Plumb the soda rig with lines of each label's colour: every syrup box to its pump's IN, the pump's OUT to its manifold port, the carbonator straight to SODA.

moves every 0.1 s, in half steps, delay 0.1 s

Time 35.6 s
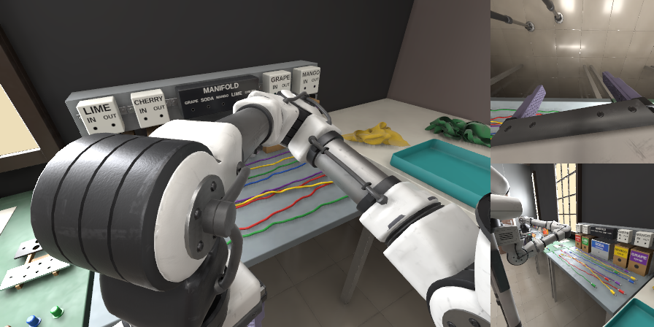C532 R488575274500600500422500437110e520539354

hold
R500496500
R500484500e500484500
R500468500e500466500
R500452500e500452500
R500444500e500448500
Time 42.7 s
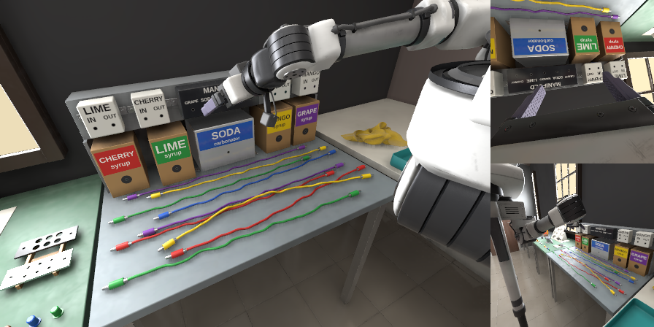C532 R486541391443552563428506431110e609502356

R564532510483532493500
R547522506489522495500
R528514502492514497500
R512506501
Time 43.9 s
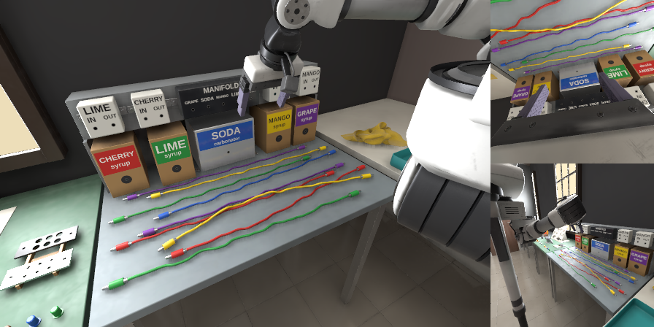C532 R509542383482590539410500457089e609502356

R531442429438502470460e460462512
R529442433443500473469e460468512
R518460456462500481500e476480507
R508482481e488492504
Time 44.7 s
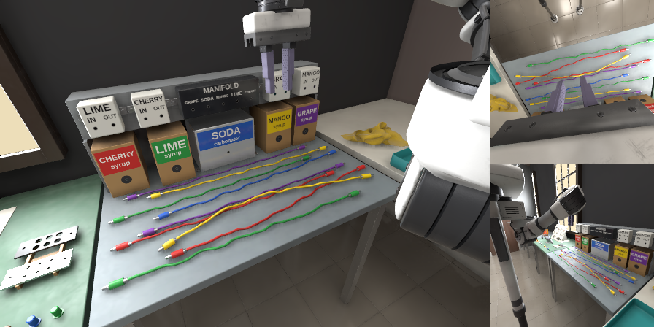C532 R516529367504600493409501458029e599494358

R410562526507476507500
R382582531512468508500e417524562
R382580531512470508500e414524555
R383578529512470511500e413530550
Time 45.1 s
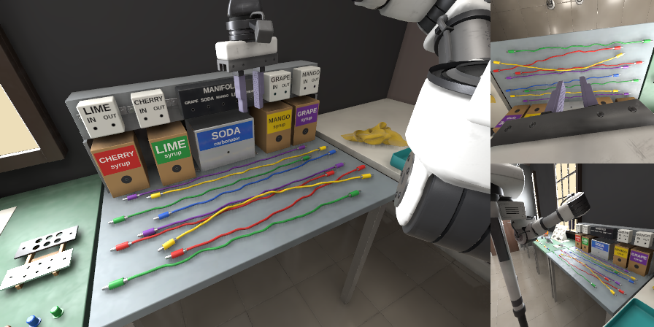C532 R499541371501600499417500444029e589497366

R382578531512468511500e412538547
R382580531511468512500e411542541
R380580530511468512500e410544536
R380580530511468512500e414550531
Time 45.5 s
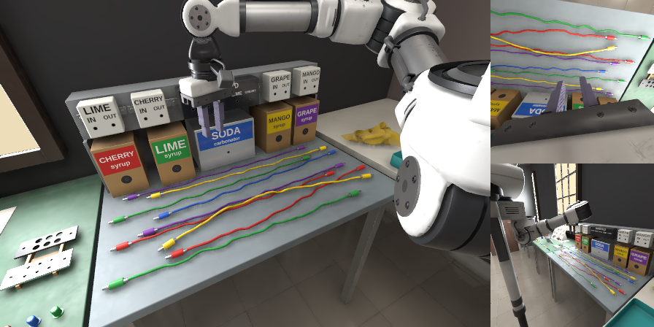C532 R476556377494600505431499428029e571504376

R380578530510468514500e413552525
R380578530510468514500e414556519
R382578528510470514500e416556513
R382578528507470515500e415558507
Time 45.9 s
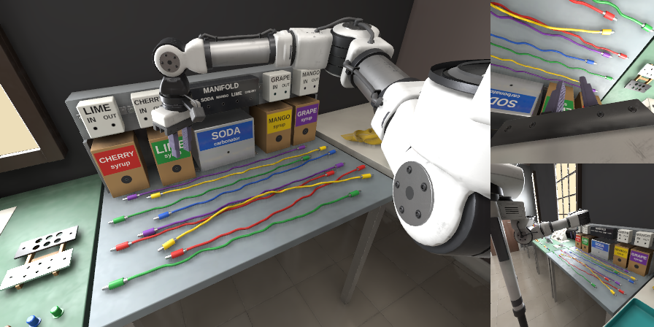C532 R452572383484598509448500414029e553514381

R380578530506468516500
R379578529506468516500
R380580527506468516500
R381578525506470516500e410564482
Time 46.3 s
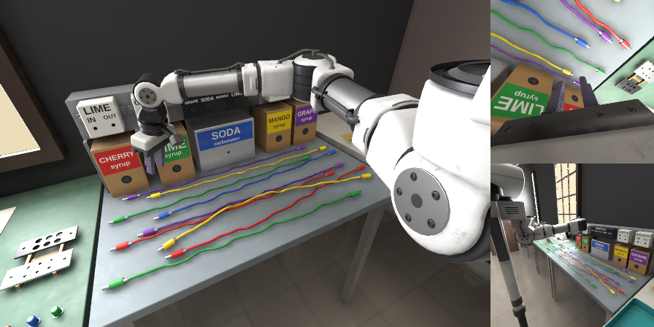C532 R428587389473596508468499405029e536526381

R381578525504470515500e410562472
R380576527503468517500e399564463
R388574525503470517500
R428550516502482511500
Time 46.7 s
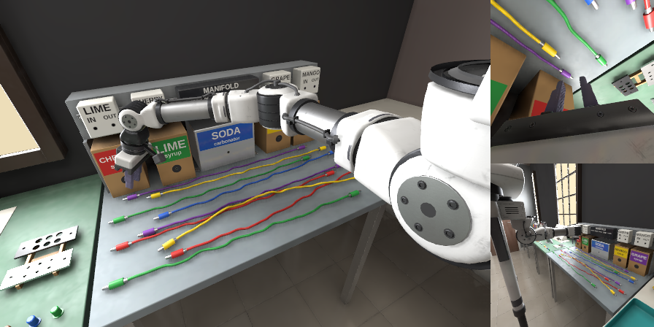C532 R405603394463593503489499401029e517539376

R471520507
hold
R501498503502500501500
hold
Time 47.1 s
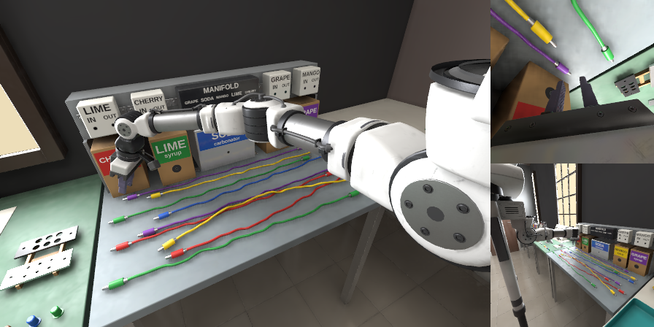C532 R399607395459591502494499400029e509545371

hold
hold
R497524512501496523508
R494546523502494543511
R498558525502494543500
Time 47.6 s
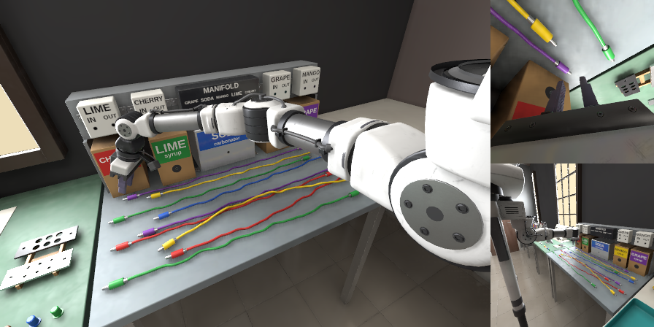C532 R398608396455589502495500400029e511547372

R497548515500496532500
R497542508500498517500e517538497
R501536503500498507460
R502522501
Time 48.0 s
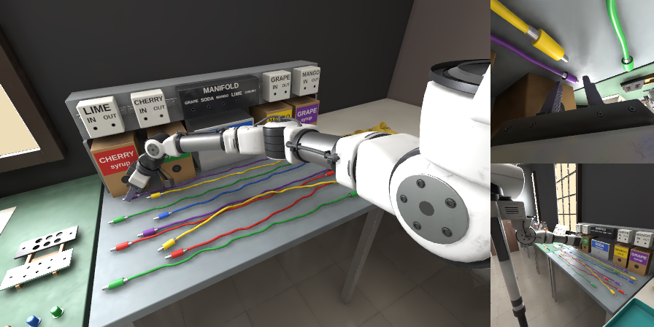C532 R398619399436577501498500400040e520560373

hold
R500504500
hold
hold
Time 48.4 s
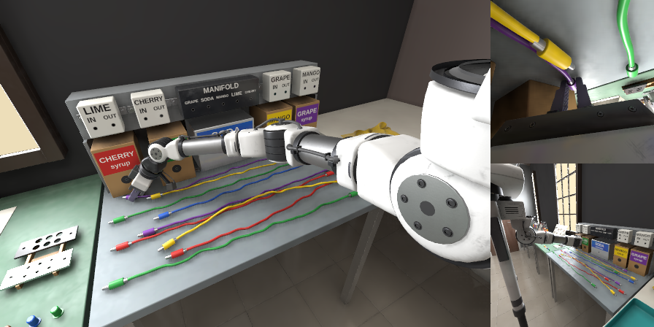C532 R398621400435576501499500400015e520561373

hold
hold
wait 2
R501470491
R507436486498502499500
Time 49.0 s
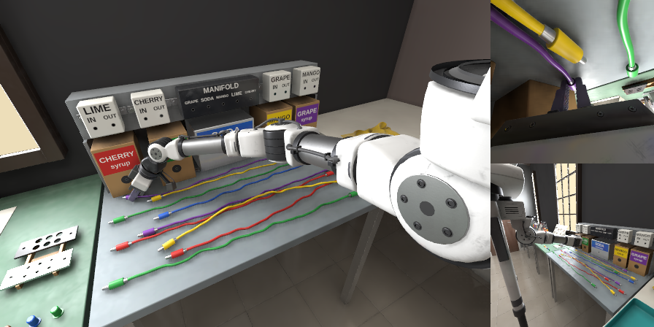C532 R398621400435576501499500400014e520561373

R525414474500508500500e543448529
R548420465500516500500
R575424483500530500500
R593422513498546499500
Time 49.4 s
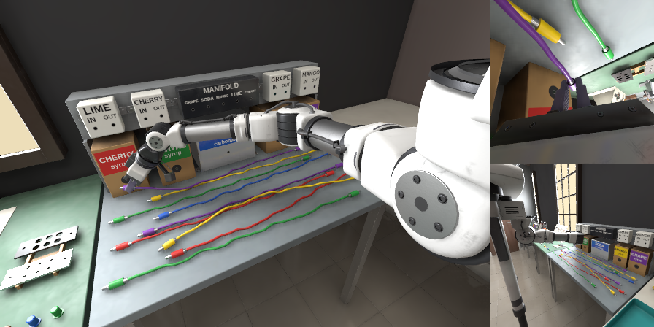C532 R404605394435576506491500400014e528552378

R603418534498554499500e592442522
R603418537500556500500e578444514
R604418539501556498500e572444508
R605416538501558498500e565448503
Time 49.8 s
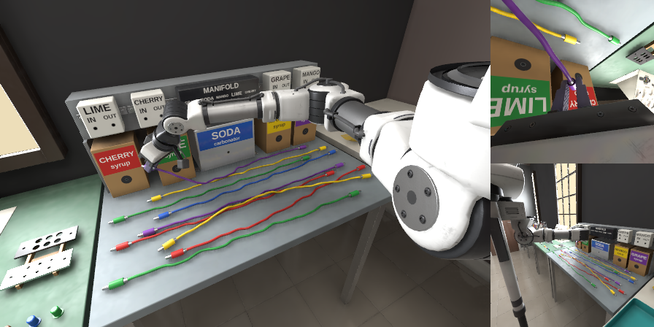C532 R424589400442576528457500410014e546542383

R605416538500558500500e559446499
R605416538500556500500e558448496
R604420539500556500500e551448493
R600424542501554498500e542452492
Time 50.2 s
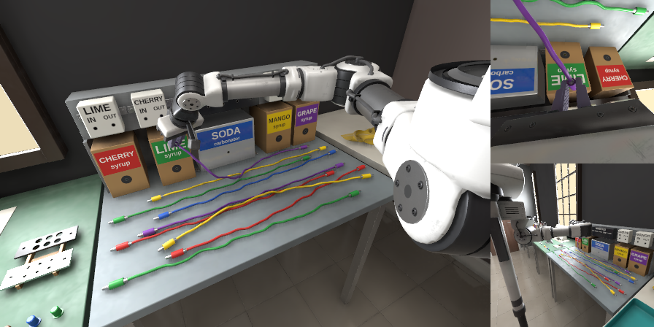C532 R446572407456576548426499433015e559531383

R578440549499546497500e522462493
R554456556498536499500e511472495
R520482560e498488499
R497498554500508500500
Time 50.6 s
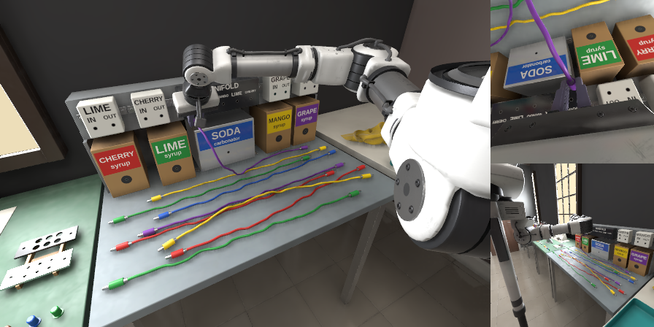C532 R460562417472577558410500457015e565524381

R489506534
R495504514
hold
hold
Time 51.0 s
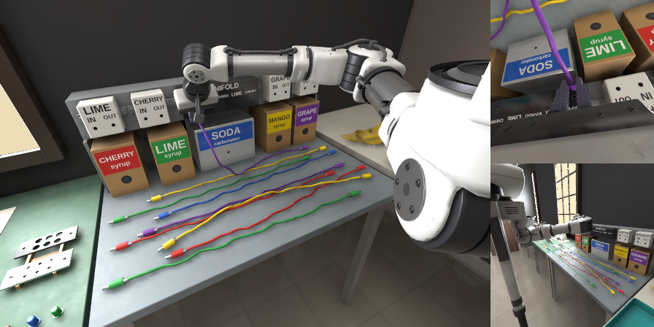C532 R458562423473577558409500458015e563524382

hold
R503488514
R504478527
R499480530
R492492526
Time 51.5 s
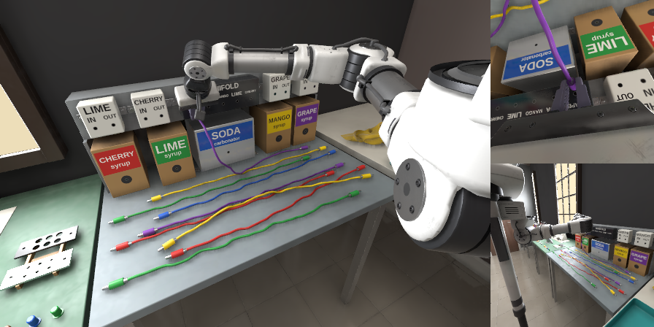C532 R459560425473577558409500458015e563523382

R488500525
R489500524
R493500514
hold
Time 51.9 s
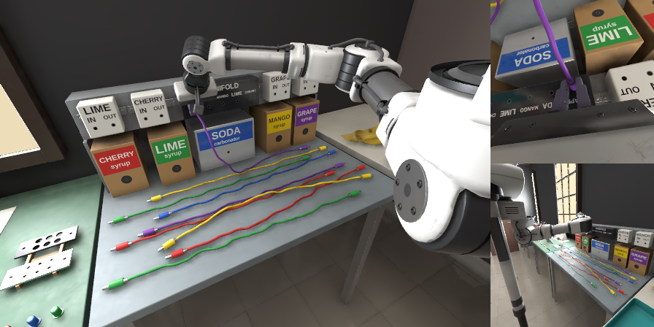C532 R457559430473577558409500458014e561524382

hold
R499500504
hold
R497500508
R493502517e493496500
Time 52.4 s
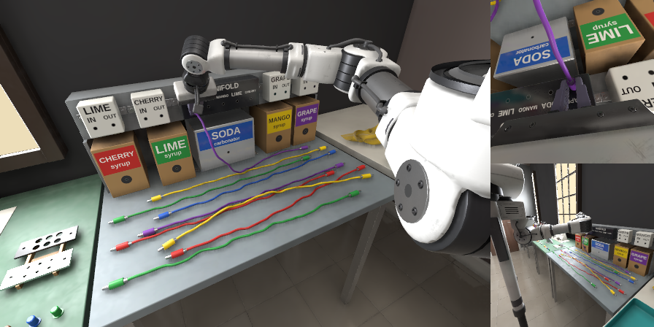C532 R457559430473577558409500458014e560524382

R489504524e490498500
R487506530e487500501
R488506528500500500500
R490502525497500498500
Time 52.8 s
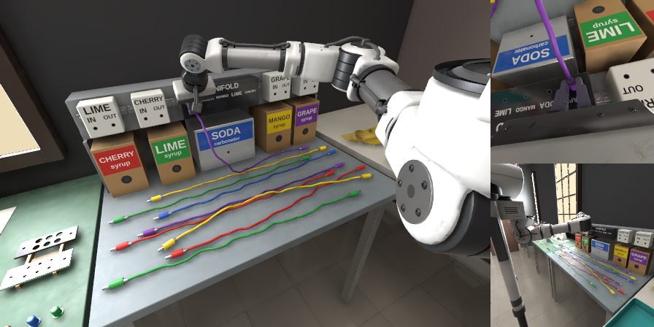C532 R456559432474578557409500458015e559523382

R489500524496502499500
hold
hold
hold
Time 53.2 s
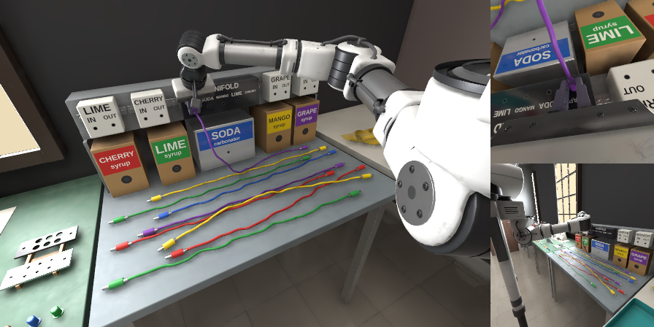C532 R456559432476582553409500458014e556522382

R495500511511500505500
R500500500516500508500
R502500497
hold
hold
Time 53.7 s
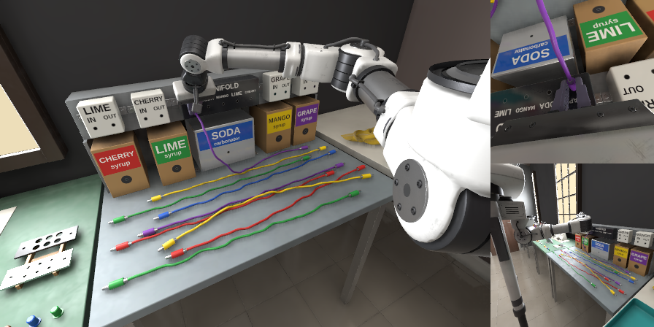C532 R456559432474578557409500458014e559523382

R501498498502500501514
hold
hold
hold
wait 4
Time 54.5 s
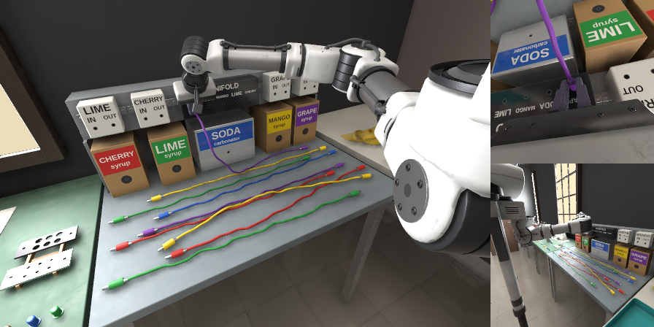C532 R456559432473577558409500458017e559523382

hold
hold
R512472482500502500500
R531450468500506500500e527468492
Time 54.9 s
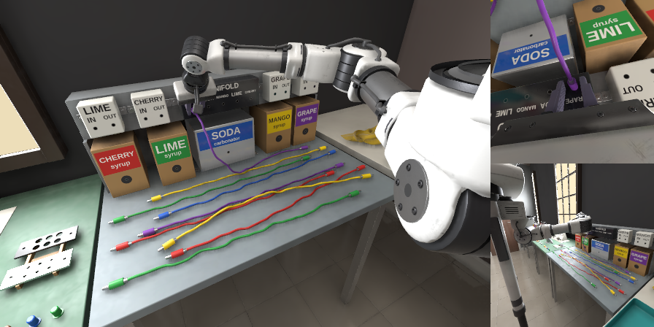C532 R456559432473577558409500458028e560523382

R568468486497516498500e546474490
R598512516492528497500e556492490
R617548541492538497500e559516492
R621560549492540497500e560522490
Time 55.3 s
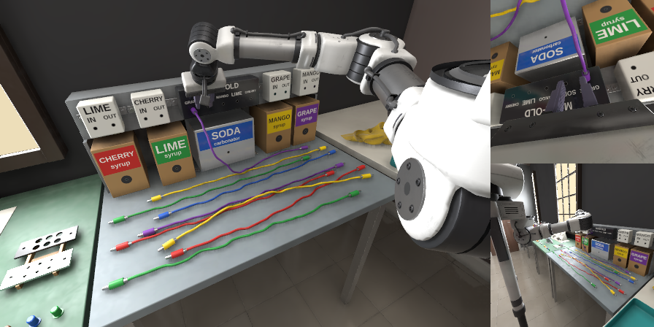C532 R468554430480578559405500468028e568519380

R623564550491542499500e556526490
R622564552491542499500e551528489
R620566551491540499500e547528488
R619564550491540499500e545532487
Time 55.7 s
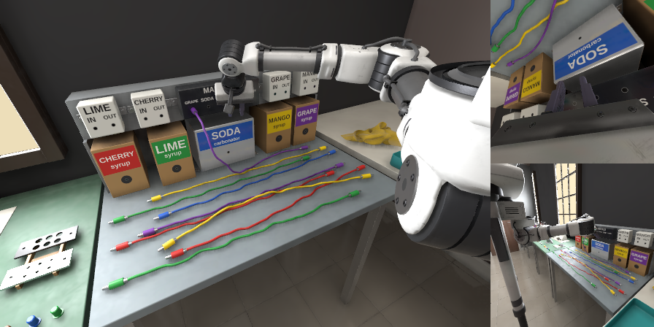C532 R490565438495581558400499492028e579525378

R621564549490540500500e541530487
R620564548492542502500e535530488
R620564548492542502500e533530487
R618562547492540502500e527532489
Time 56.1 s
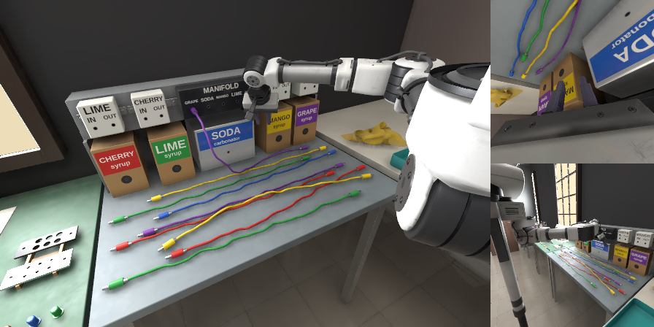C532 R517580450512585551403500524028e588531376

R620564548491540503500e521532490
R618564547492540504500e515536493
R617562548494540505500e508536496
R615562547495540504500e502532497
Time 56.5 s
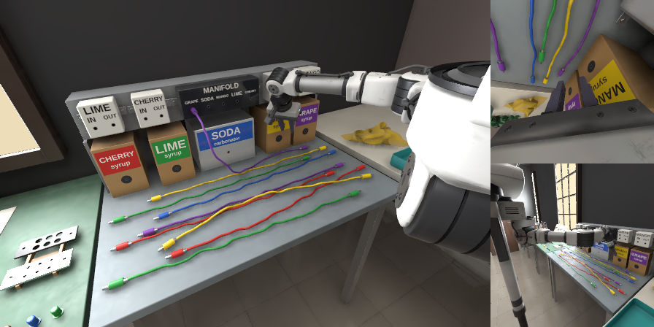C532 R541593459523589540414500550028e592538374

R614564549494540505500e487532505
R605560548494538505500e477530509
R567536533498524503500
R525514512500510500500
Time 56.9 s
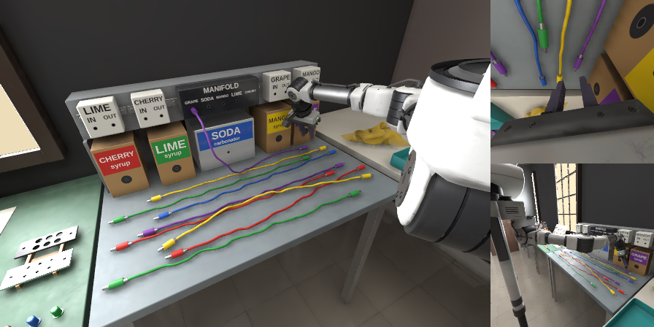C532 R564606469529591528431500572028e590544374

hold
hold
hold
hold
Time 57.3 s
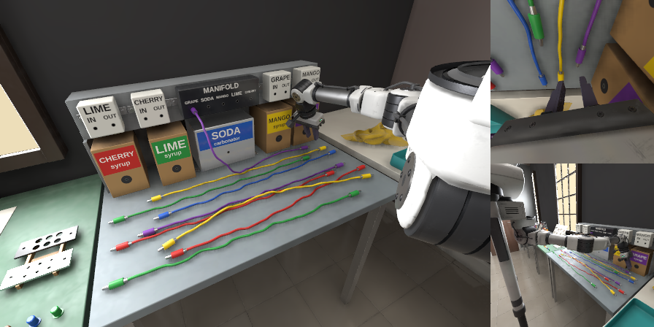C532 R568607471531591527434500575028e589545375

R484522506513494485507
R466542511526490472511
R457554510530488470500
R468548507523492477500
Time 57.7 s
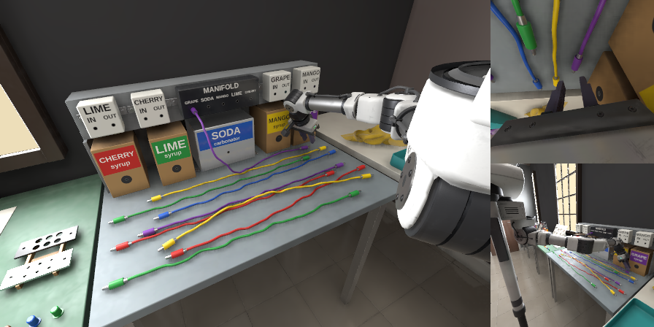C532 R565611472538586535432500573028e588547375

R483544503513494487500e482520505
R493538503506498495472e486514503
R500524500
hold
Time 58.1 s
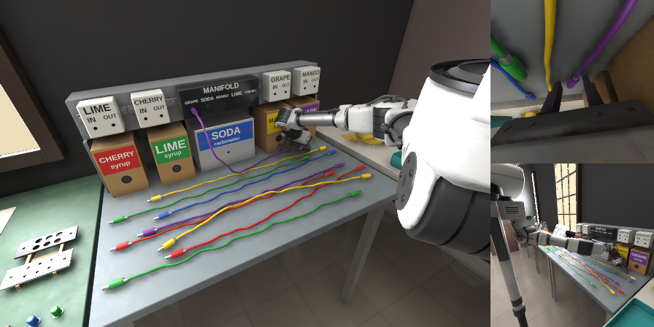C532 R560621473545576546429500570039e585551376

hold
R500504500
hold
hold
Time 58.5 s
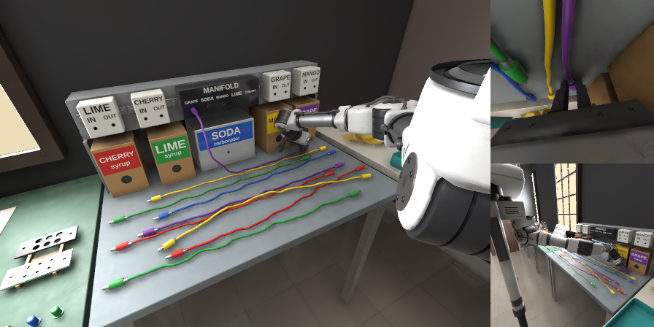C532 R560621472545576546429500570015e584552376

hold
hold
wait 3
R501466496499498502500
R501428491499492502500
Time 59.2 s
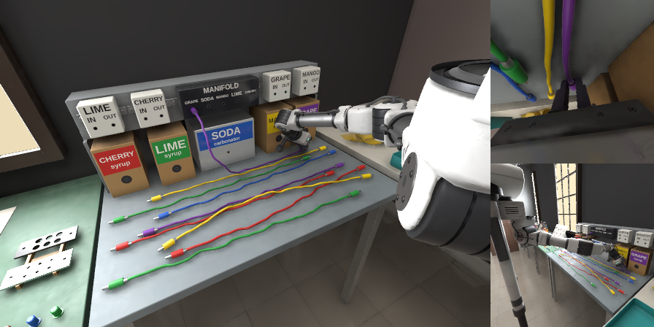C532 R560621472545576546429500570014e584552376

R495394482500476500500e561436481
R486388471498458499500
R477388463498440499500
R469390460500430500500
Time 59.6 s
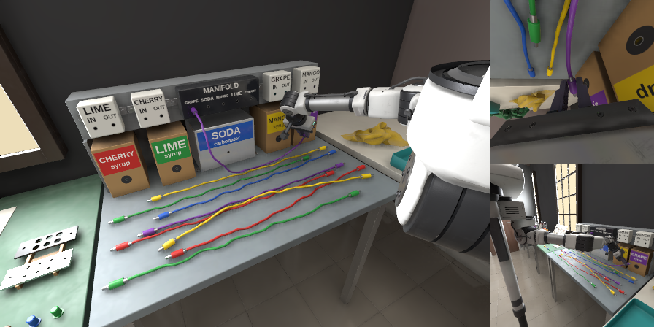C532 R558601468535577554416500554017e595541372

R467392456500426500500
R466394455500424500500e574438437
R464396454497422501500e561436440
R462398457497422501500e550448445
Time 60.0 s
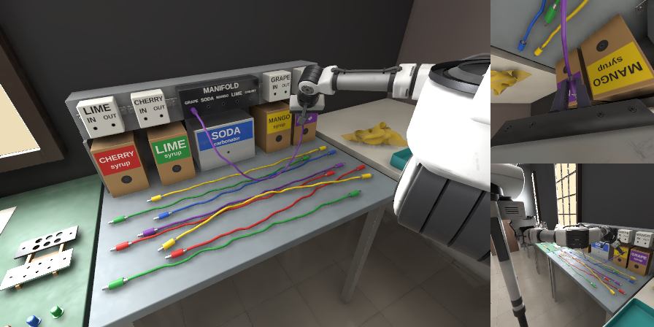C532 R552579459504576565400500506014e612530361

R459408472499428502500e528472466
R459420496502438501500e507484490
R466458525500460500500e483498518
R473490542
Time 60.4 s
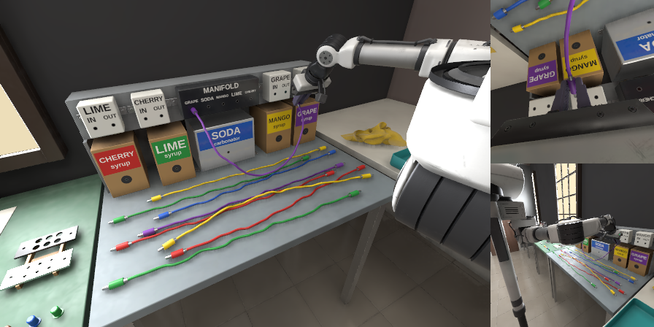C532 R544562455475576559408500461014e619523353

R486506534
hold
hold
hold
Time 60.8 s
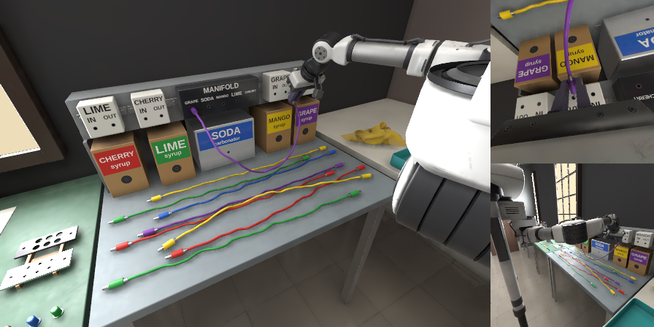C532 R542562461473577558409500458014e614524358

hold
hold
hold
hold
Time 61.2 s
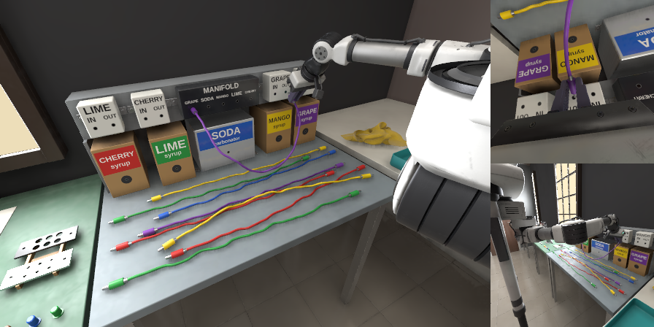C532 R542562461473577558409500458014e615524358

hold
hold
hold
R537532482500526500500
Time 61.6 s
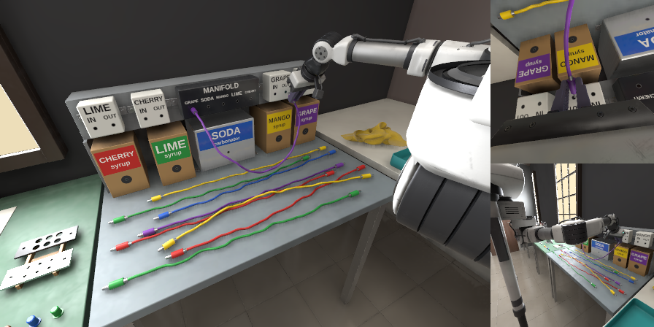C532 R542562460473577558409500458014e615524358

R575564464500554500500
R595584456502570501500
R591584463502574501500e522518479
R580584472500576500500e502520501
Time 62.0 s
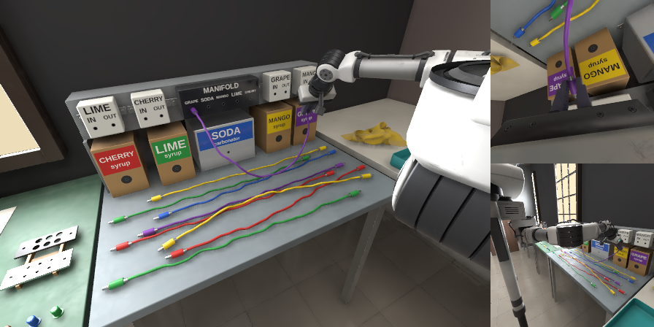C532 R556575454495576564400500492014e620525352

R571580481500576500500e483528522
R563580485500576500500e473536532
R563580485500576500500
R559578485500576500500
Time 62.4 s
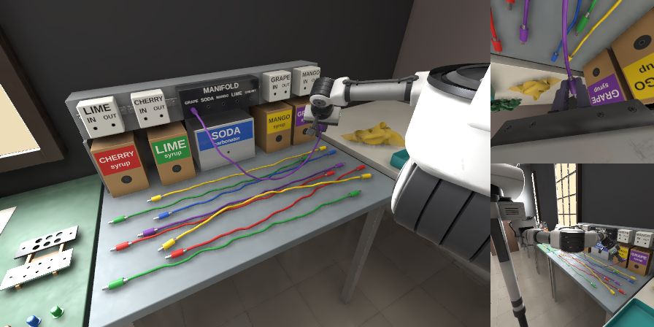C532 R569589450524577560407500538014e619531354

R557580483500576500500
R555582484500572500500e461554532
R547582484498564499500e462548527
R530570489498542499500
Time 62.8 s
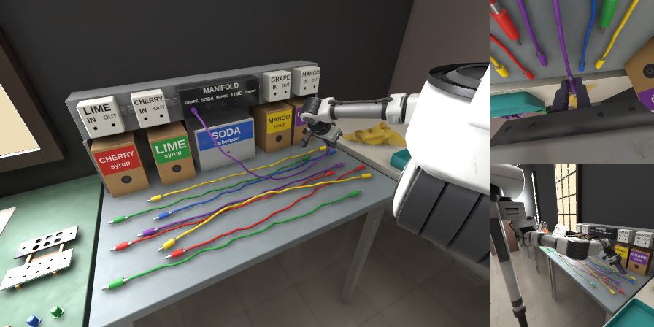C532 R582608447553577537443500582014e612542361

R511560495500518500500
R503550499
R502542501
R498528499500500500500
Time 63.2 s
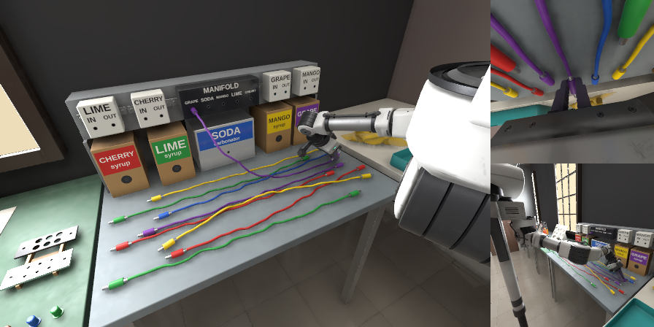C532 R585619446557577529455500589014e607550363

R498518499
hold
hold
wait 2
R494512498499498502510
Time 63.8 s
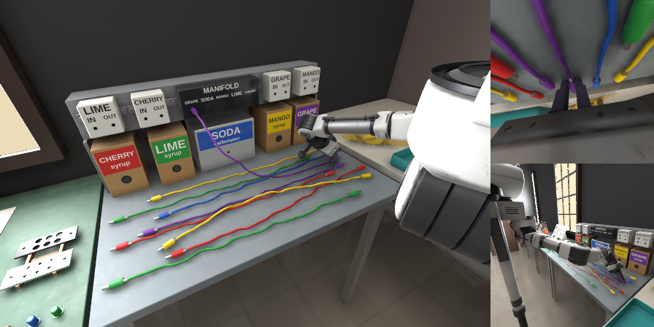C532 R585620446558576529455500590014e607551363

R494512498499498502507
hold
hold
hold
R499506502499500502500
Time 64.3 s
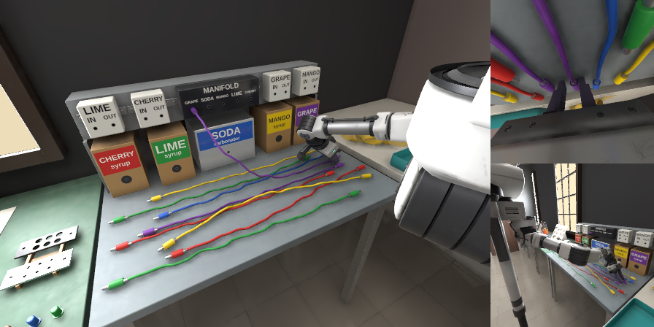C532 R584621446558576529455500589022e607552363

R501506503
R505504503
R508504506
hold
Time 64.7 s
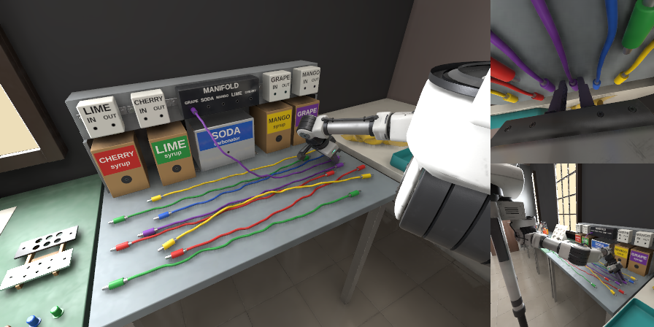C532 R584621446558576529455500589021e607552363

R508506503500500500479
hold
hold
R503506502
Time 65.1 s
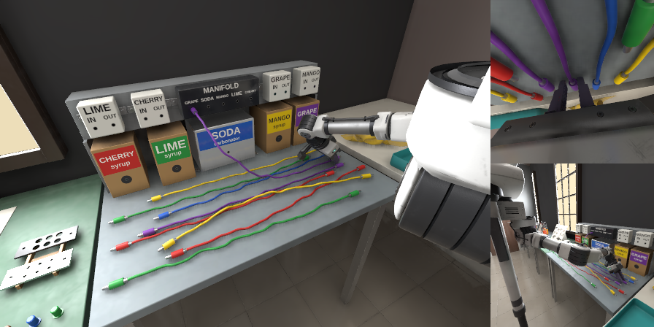C532 R585621446557577529455500589016e607552363

hold
hold
R502506501500500500510
R502506501499500502505e499494502
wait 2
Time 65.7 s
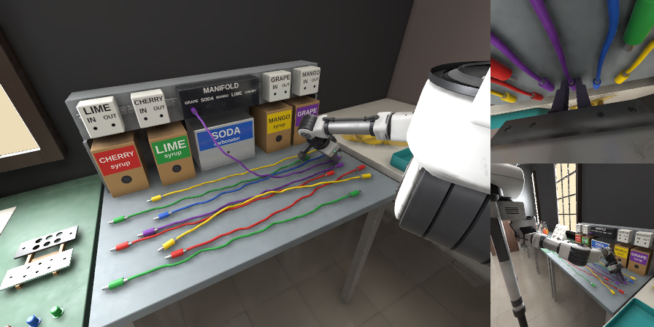C532 R585621446558576529455500590014e607552363

R499506504500498500500
hold
hold
hold
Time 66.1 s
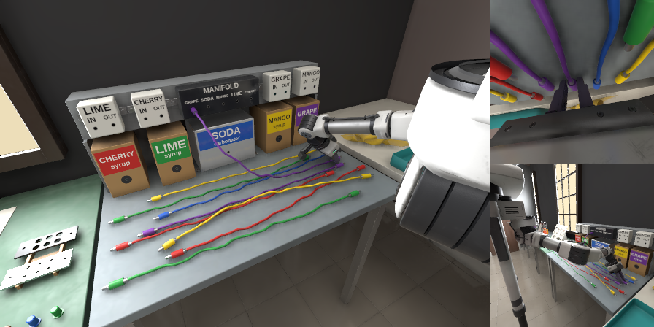C532 R585621446558577529455500589019e607551363

R503504502
R507502505
R508502506
R507504505
R503504502500500500481
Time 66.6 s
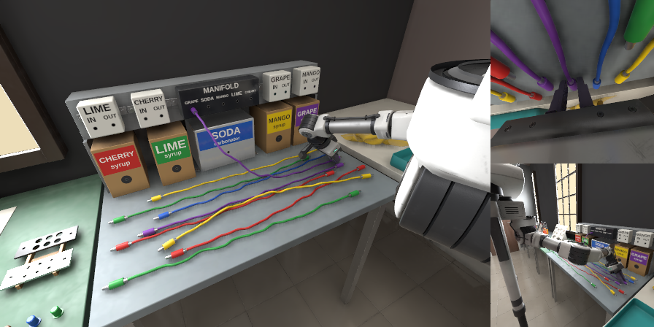C532 R586621447557577529455500589019e607551363

hold
hold
hold
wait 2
R500464500500498500500
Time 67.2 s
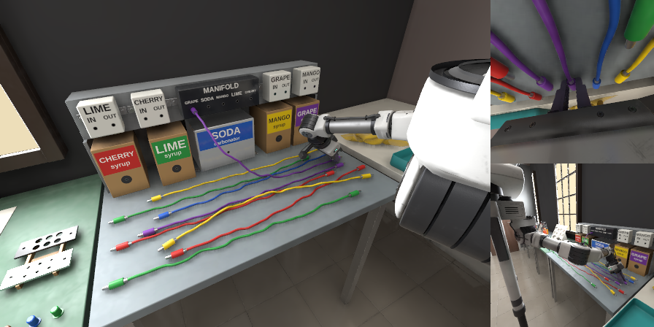C532 R586621447557577529455500589014e607551363

R494426501500492500500e519456494
R477394506500470500500e527434489
R456392508500450500500e534430479
R440398510500434500500e535434473
